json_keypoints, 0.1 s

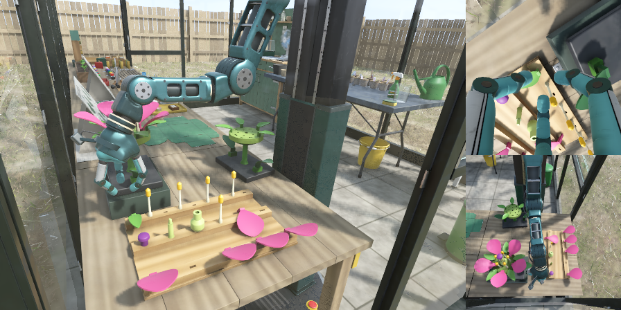R 540 -12 136, -2 -17 -99, -92 -39 9, 35, tips 0 -26 153, 22 13 153, -23 13 153. Base. Camera 672 646 509, -53 -74 -41, -83 56 4
{"arm": {"points": [543.0, 7.6, 254.5, 565.3, -1.8, 133.8, 514.7, -23.1, 138.6], "thumb": [0.0, -25.9, 152.7], "index": [22.2, 12.8, 152.6], "middle": [-22.6, 13.0, 152.6]}, "base": [0.0, 0.0, 0.000]}

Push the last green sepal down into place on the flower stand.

{"arm": {"points": [541.9, 7.9, 252.4, 564.7, -1.4, 131.7, 513.4, -23.0, 136.6], "thumb": [0.0, -25.9, 152.6], "index": [22.4, 13.1, 152.7], "middle": [-22.5, 13.2, 153.1]}}
